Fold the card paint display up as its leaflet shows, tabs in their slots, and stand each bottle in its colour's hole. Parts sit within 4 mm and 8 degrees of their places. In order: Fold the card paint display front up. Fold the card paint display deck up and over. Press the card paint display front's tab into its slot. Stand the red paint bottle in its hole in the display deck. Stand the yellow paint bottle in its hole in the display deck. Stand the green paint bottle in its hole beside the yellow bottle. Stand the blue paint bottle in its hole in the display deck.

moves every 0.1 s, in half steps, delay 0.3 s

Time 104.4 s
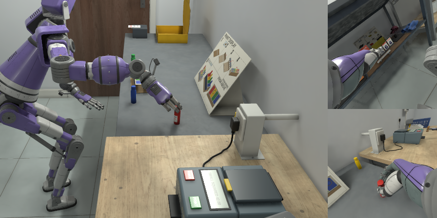C528 R518660548559577523537500407016t516533623i523565625m506564624r490541564e405625555 L391754702521598493407522531029t556396574i527357597m504347602r482355598e346674777

Rt500504500i500496500m500495500
Rt500506500i500496500m500495500
Ri500495500m500495500
Rt500504500i500495500m500495500
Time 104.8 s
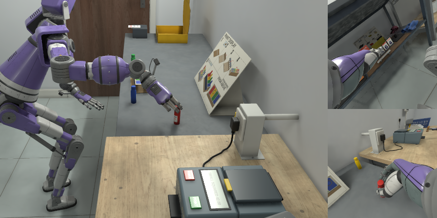C528 R518660548559577523537500407027t515526624i524567625m506568625r490540566e405625555 L391754702521598493407522531029t556396574i527357597m504347602r482355598e346674777

Rt500499500i500495500m500495500
Rt500502500i500499500m500499500
Rt501507498i499499499m500499499r500500499
Rt501513497i499498499m500498498r500500497
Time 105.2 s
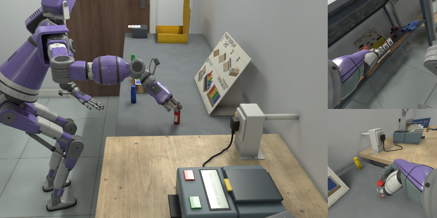C528 R518660548559577523537500407016t515530625i524562626m506562626r490540566e405625555 L391754702521598493407522531029t556396574i527357597m504347602r482355598e346674777

Rt501513496i499495498m500496497
Ri499493498m500494498r500500497
Rr500500497
hold
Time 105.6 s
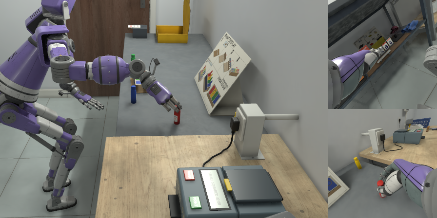C528 R518660548559577523537500407015t515532624i524562625m506562626r490540565e405625555 L391754702521598493407522531029t556396574i527357597m504347602r482355598e346674777

Rr500500497
R499488502
R499464504r500501497
R492454525500496500500
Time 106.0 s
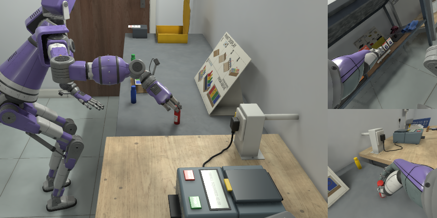C528 R518660548559577523537500407014t515532624i524562625m507561625r490540561e405625555 L391754702521598493407522531029t556396574i527357597m504347602r482355598e346674777

R480458559500490500500e487506494
R471468583500484500500m499494497r500501498e481510493
R468476593500482500500
R467482596500482500500
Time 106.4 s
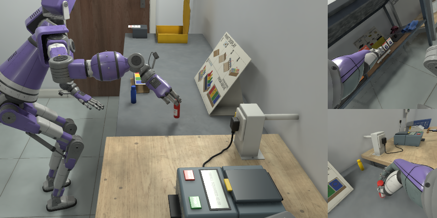C528 R517653553559577525539500408014t515532624i524562625m507561626r490541557e404625555 L391754702521598493407522531029t556396574i527357597m504347602r482355598e346674777

R467482601499482502500
R467482601499482502500
R467482601500482500500
R467482601500482500500e516504503
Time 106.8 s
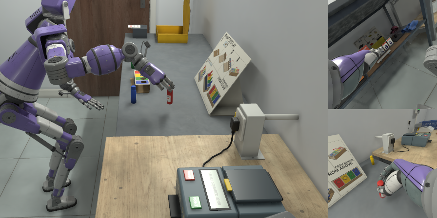C528 R510647573556577532550499414014t515532624i524562625m506561625r490542556e401626554 L391754702521598493407522531029t556396574i527357597m504347602r482355598e346674777

R467482603501484503500
R468484599501486503500
R467486601499486502500
R468484599500482500500
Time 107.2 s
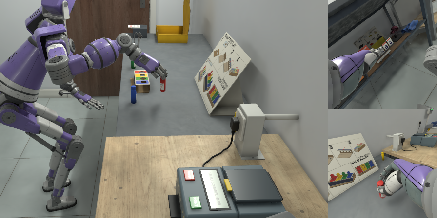C528 R502643596551577538561498421014t515532624i524562625m506561625r490542556e402626554 L391754702521598493407522531029t556396574i527357597m504347602r482355598e346674777

R470484600500478500500
R470486598499476502500
R469486597499476502500
R468484599499476502500
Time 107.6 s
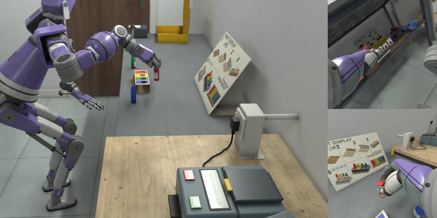C528 R495640618546578543570498429014t515532624i524562625m506561625r490542556e410624557 L391754702521598493407522531029t556396574i527357597m504347602r482355598e346674777

R468484599500476500500
R469486597500476500500e556484540 Le500500500
R467486601500478500500e559476550
R469484601500478500500e563478558
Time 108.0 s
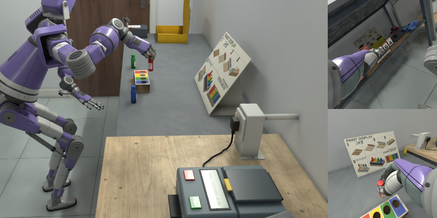C528 R488637638538578549581499441014t515532624i524562625m506561625r490542556e421622562 L391754702521598493407522531029t556396574i527357597m504347602r482355598e346674777

R470486600499478502500e560478565
R468488599499480502500
R469486597500480500500
R467486601500478500500
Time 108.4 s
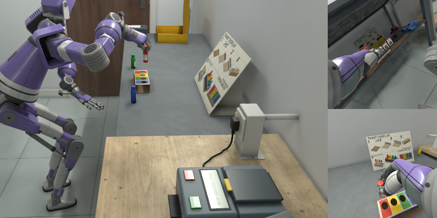C528 R480633663527579555590499457014t515532624i524562625m506561625r490542556e434618573 L391754702521598493407522531029t556396574i527357597m504347602r482355598e346674777

R468486599500478500500
R466488598500478500500t500511497m500496498r500501500
R464488598500476500500e529478576
R464488598500474500500e523480576
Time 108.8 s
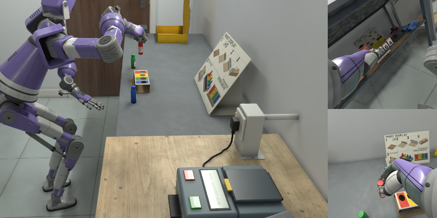C528 R472630685518579558596499472014t515532624i524562625m506561625r490542556e446614589 L391754702521598493407522531029t556396574i527357597m504347602r482355598e346674777

R462488599500472500500e519484581
R460490596499472502500e514486575
R460492590500474500500
R459496583500476500500
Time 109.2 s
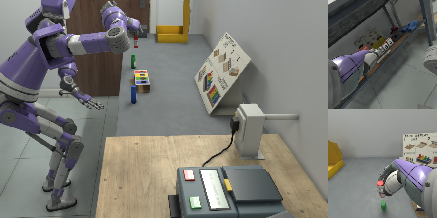C528 R464628707507580560600499491014t514532624i524562625m506561625r490543556e453609607 L391754702521598493407522531029t556396574i527357597m504347602r482355598e347674777

R455498580500478500500
R450500572500478500500
R445506561502476501500
R453506545502478501500
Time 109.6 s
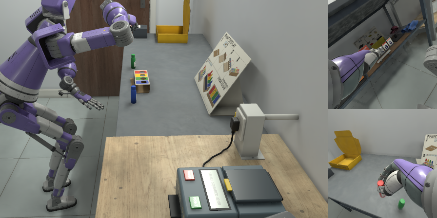C528 R454627727494580559599499510014t514532624i524562625m506561625r490543556e456607624 L391754702521598493407522531029t556396574i527357597m504347602r482355598e346674777

R476504521
Rt502511497
R501500498
hold
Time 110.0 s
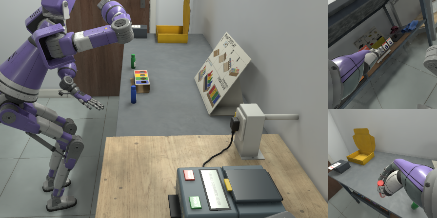C528 R444628738485580558597500525014t514532624i524562625m506561625r490543556e455607636 L391754702521598493407522531029t556396574i527357597m504347602r482355598e346674777

hold
hold
B500497499
B500493498
B500489496
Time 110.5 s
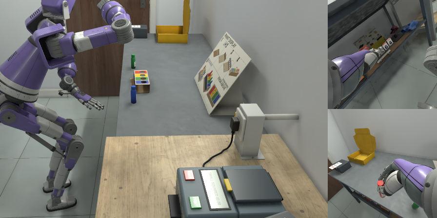C528 R444628738485580558597500525014t514532624i524562625m506561625r490543556e455607636 L391754702521598493407522531029t556396574i527357597m504347602r482355598e346674777

B500485495
B500481494
B500477493
B500473492
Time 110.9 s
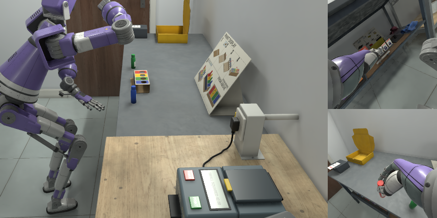C528 R446628734486580558597500525014t514532624i524562625m506561625r490543556e456607633 L392754698521598492408522532029t556396574i527357597m504347602r482355598e348674775

B499470491
B499468490
B499466489
B500465488
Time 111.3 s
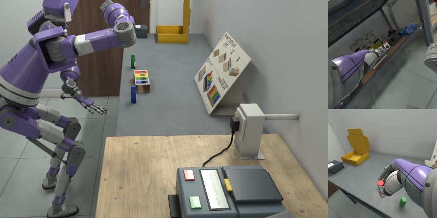C528 R452628722487580558597500522014t514532624i524562625m506561625r490543556e460607622 L398754687520598492408522534029t556396574i527357597m504347602r482355598e355674765

B500464488
B499463489
B499464489
B499464489
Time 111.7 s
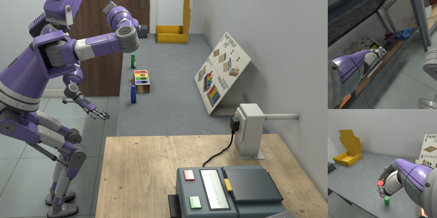C528 R460628704489580559598500519014t514532624i524562625m506561625r490543556e464607604 L404754671520598491410522537029t556396574i527357597m504347602r482355598e364674751

B499465489
B500467489
B500469490
B500472491
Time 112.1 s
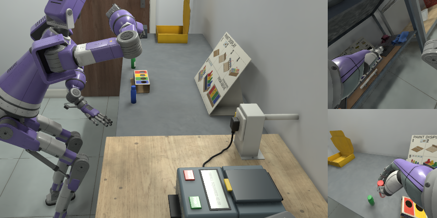C528 R467628685491580559599500516014t514532624i524562625m506561625r490543556e468607585 L411754654520598491411522540029t556396574i527357597m504347602r482355598e373674736

B499475492
B499479494
B500483495
B500487496
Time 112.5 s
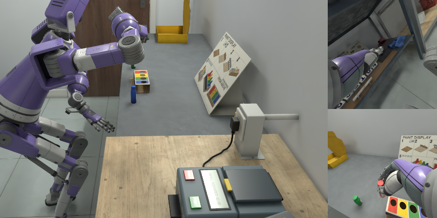C528 R473628669493580559599500513014t514532624i524562625m506561625r490543556e472607568 L416754640520598490412522543029t556396574i527357597m504347602r482355598e381674722

B500492497
B500497499
hold
Rt503511497i499493498m500496499
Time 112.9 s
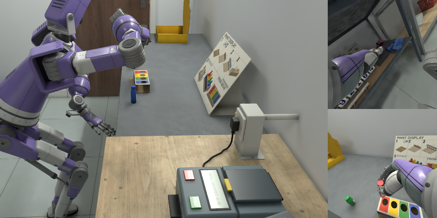C528 R476628661494580560599500511014t514532624i524562625m506561625r490543556e473607559 L418754632519598490413522544029t556396574i527357597m504347602r482355598e385674714

hold
hold
R501540496
R505578493
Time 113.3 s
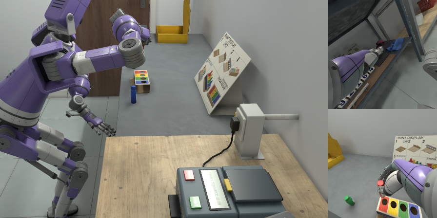C528 R476628661494580559599500511014t515532624i524562625m506561625r490543556e473607558 L418754632519598490413522544029t556396574i527357597m504347602r482355598e386674713

R506572494
R503548497
R498534499
R498524499
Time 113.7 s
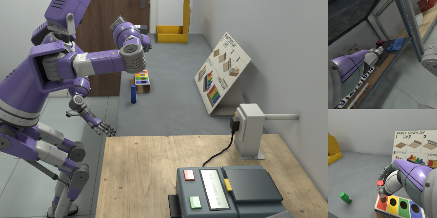C528 R477638659494580559599500511014t516532624i524562625m506561625r490543556e474612556 L418754632519598490413522544029t556396574i527357597m504347602r482355598e386674713

R500514500
hold
R500500500
hold
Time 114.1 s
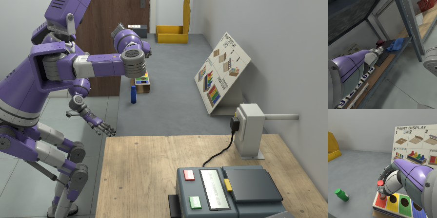C528 R477645659494580559599500511014t516532624i524562625m506561625r490543556e475617556 L418754632519598490413522544029t556396574i527357597m504347602r482355598e386674713

hold
hold
hold
Rt501511497
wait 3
R500506500
R500512500503498497500
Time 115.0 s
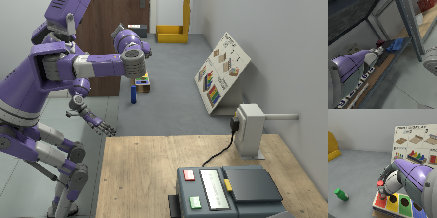C528 R477645659494580559599500511014t515532624i524562625m506561625r490543556e475618556 L418754632519598490413522544029t556396574i527357597m504347602r482355598e386674713

R500514500
R500514500
R500516500
R500514500
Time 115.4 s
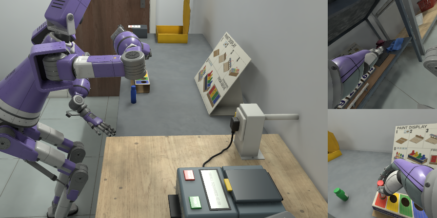C528 R477647659494580560599498512014t515532624i524562625m506561625r490543556e475619555 L418754632519598490413522544029t556396574i527357597m504347602r482355598e386674713

R500508500
hold
hold
R500514500
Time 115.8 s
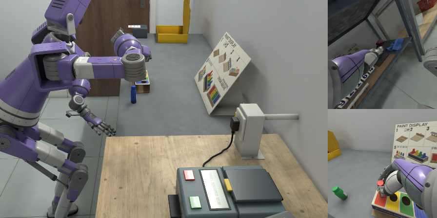C528 R477650659494579560599498512014t515532624i524562625m506561625r490543556e475621555 L418754632519598490413522544029t556396574i527357597m504347602r482355598e386674713

R498530499
R498536499
R498534499
R498526499
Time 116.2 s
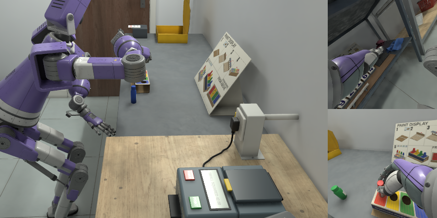C528 R477652659494579560599498512014t515532624i524562625m506561625r490543556e475622555 L418754632519598490413522544029t556396574i527357597m504347602r482355598e386674713

R500518500t501508498i499495498m500497499
R500510500t500503500i500498500m500499500
Rt500499500i500501500m500501500
Rt500499500i500501500
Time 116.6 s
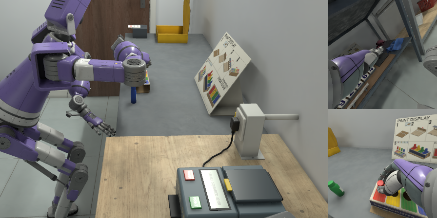C528 R476659659494579561599498512014t515532624i524562625m506561625r490543556e475626555 L418754632519598490413522544029t556396574i527357597m504347602r482355598e386674713

Rt500498500i500502500m500502500
R500502500t500498500i500502500m500503500
Rt500495500i500505500m500506500r500499502
Rt500496500r500499505
Rr500497506
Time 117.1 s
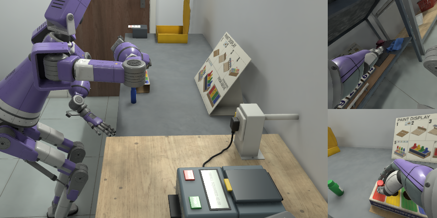C528 R476659659494579561599498512018t515530624i524563626m506562625r490543556e475627555 L418754632519598490413522544029t556396574i527357597m504347602r482355598e386674713

Rr500498506
Rr500499505
Rr500500504
hold
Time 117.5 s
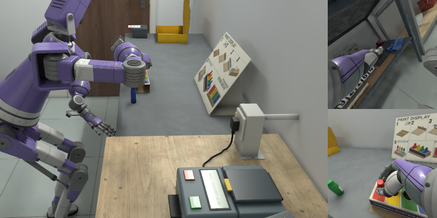C528 R476660659494579560599498512027t515526624i524568626m506568625r490541560e475627555 L418754632519598490413522544029t556396574i527357597m504347602r482355598e386674713

hold
R503478492
R507456481500502500500t500497500i500502500m500502500e498466482
R517454462500510500500t500492500i500508500m500508500
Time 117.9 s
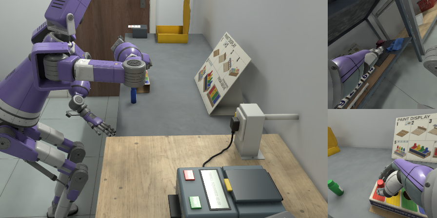C528 R476660659494579561599498512028t515526624i524568626m506568625r490540566e475627555 L418754632519598490413522544029t556396574i527357597m504347602r482355598e386674713

R534460444500518500500t500492500
R549476430500524500500
R559488421502528501500
R563492416503526499500
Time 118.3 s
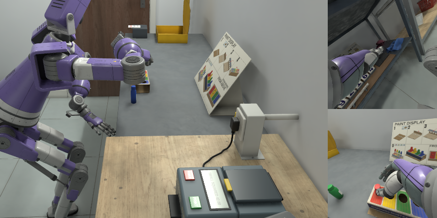C528 R478652655496579561600498509033t515523624i524571626m506571625r490540566e474622551 L418754632519598490413522544029t556396574i527357597m504347602r482355598e386674713

R563494416500522500500
R562496418500524500500
R558498425500526500500e478496452
R555498426500530500500e481492464
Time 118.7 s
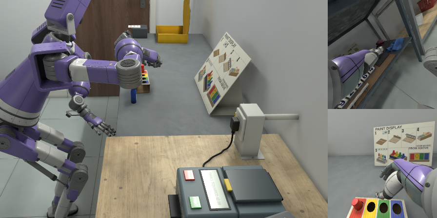C528 R491649638508578561599498490044t515517624i524576626m506576625r490540566e471621537 L418754632519598490413522544029t556396574i527357597m504347602r482355598e386674713

R553498427501534498500
R556498424501536498500
R561500422500538500500
R562500420500536500500
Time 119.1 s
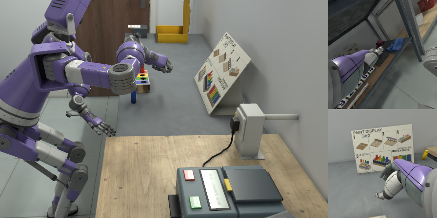C528 R505648620520578559595498470044t515517624i524576626m506576625r490540566e466621525 L418754632519598490413522544029t556396574i527357597m504347602r482355598e386674713

R563498416500534500500
R562498418500532500500
R564500418501534498500e490496486
R564502418501534498500
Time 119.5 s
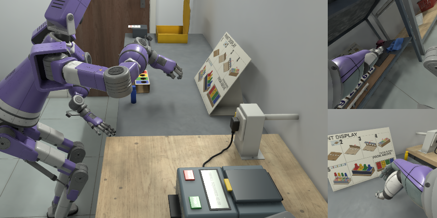C528 R518648603536578552583498445044t515517624i524576626m506576625r490540566e463622519 L418754632519598490413522544029t556396574i527357597m504347602r482355598e386674713

R562500420501534498500
R562500420500536500500
R561500422500536500500
R560502423501534498500
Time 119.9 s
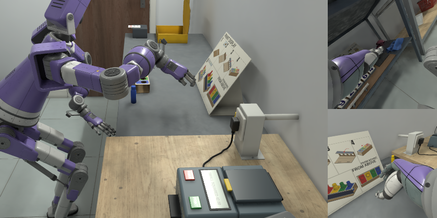C528 R533647584548577542567498426044t515517624i524576626m506576625r490540566e460622516 L418754632519598490413522544029t556396574i527357597m504347602r482355598e386674713

R557504427501530498500
R556504429501526498500
R555502432501524498500
R554502434500524500500
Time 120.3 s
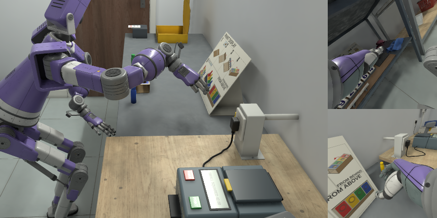C528 R547648566557577528545499411044t515517624i524576626m506576625r490540566e461622517 L418754632519598490413522544029t556396574i527357597m504347602r482355598e386674713

R555504432500524500500
R553504434501524498500
R549504437501522498500
R530502462501514498500
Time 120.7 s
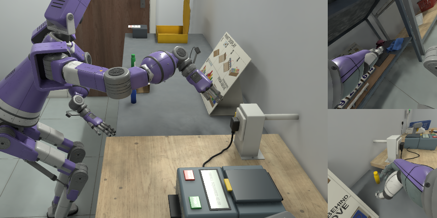C528 R558648551561577518529500404044t515517624i524576626m506576625r490540566e464623521 L418754632519598490413522544029t556396574i527357597m504347602r482355598e386674713

R510500489
hold
R499500502498500499500
hold
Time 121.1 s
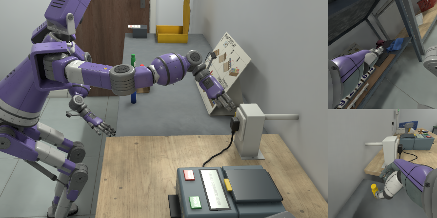C528 R569649537563577508512501401044t515517624i524576626m506576625r490540566e467623527 L418754632519598490413522544029t556396574i527357597m504347602r482355598e386674713

hold
hold
R515518499t500502500i499499500m500499500
R528534497t501506499i499497499m500497499r500500499
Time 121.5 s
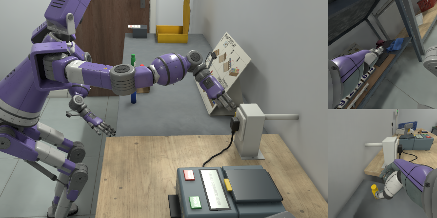C528 R569649537564577508512500401044t515517624i524576626m506576625r490540566e467623528 L418754632519598490413522544029t556396574i527357597m504347602r482355598e386674713

R528536499t500503500i500497500m500497500r500500501
R523530502t500502500m500499500r500500501
R521526501t500505500i500497500m500498500r500500499
R520524503t500503500i500496500m500496500r500500499
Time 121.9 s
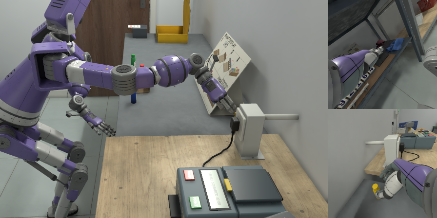C528 R573653536564577508512500401041t515519624i523575625m506575625r490540566e469624531 L418754632519598490413522544029t556396574i527357597m504347602r482355598e386674713

R512516502t500504500i500495500m500495500r499500500
Ri500496500m500495500r500500501
Rt500503500i500499500m500499500
Rt500501500i500499500m500499500
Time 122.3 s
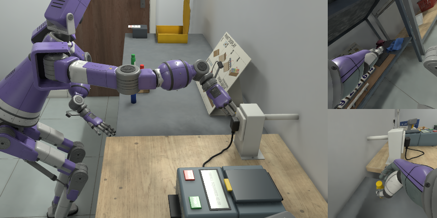C528 R577659537564577508512500401033t515524624i524571625m506572625r490540565e471627537 L418754632519598490413522544029t556396574i527357597m504347602r482355598e386674713

Rt500502500i500498500m500499500
Rm500498500
Rt500504500i500495500m500495500
Rt500504500i500495500
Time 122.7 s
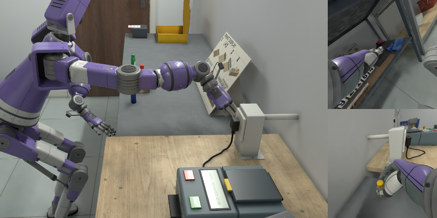C528 R578660537564577508512500401027t515526624i524568625m506568625r490540566e471627538 L418754632519598490413522544029t556396574i527357597m504347602r482355598e386674713

Rt499504500i500495500m500495500
Rt499504500i500495500m500495500
Rt500499500i500499500m500495500
Rm500495500
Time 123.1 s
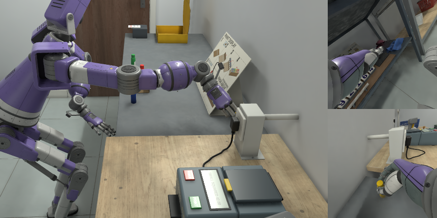C528 R578660537564577508512500401018t516530624i524563626m506564625r490540566e471627538 L418754632519598490413522544029t556396574i527357597m504347602r482355598e386674713

Rt500503499i499497499m500499499
Rt500510498i499495499m500499499r500500499
Rt500512497i499494498r500500497
Rm500498499
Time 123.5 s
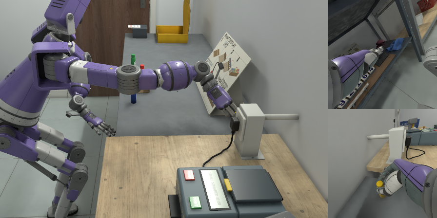C528 R578660537564577508512500401017t515528625i524562626m506559626r490540566e471627538 L418754632519598490413522544029t556396574i527357597m504347602r482355598e386674713

Rt501509498m500497499r500500497
Ri499493498r500500497
hold
Rr500500497
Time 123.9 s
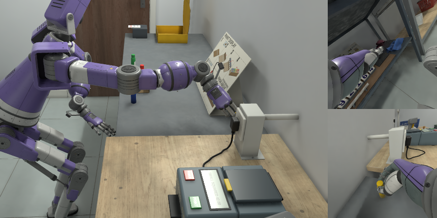C528 R578660537564577508512500401014t514532624i524561626m506560625r490540563e471627538 L418754632519598490413522544029t556396574i527357597m504347602r482355598e386674713

Rt501510497m500497498r500500497
R500496500
R499476502r500501497
R495456507500498500500t502510497m500496499
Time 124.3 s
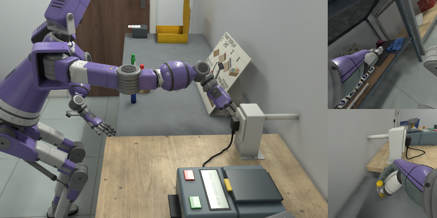C528 R578660537564577508512500401014t515531624i524561626m506559625r490540560e471627538 L418754632519598490413522544029t556396574i527357597m504347602r482355598e386674713

R476450528500490500500i499493498
R453452549500480500500t502511497r500501499
R441460560499474502500i499492498r500502499e471480437
R436466569499472502500t502512497
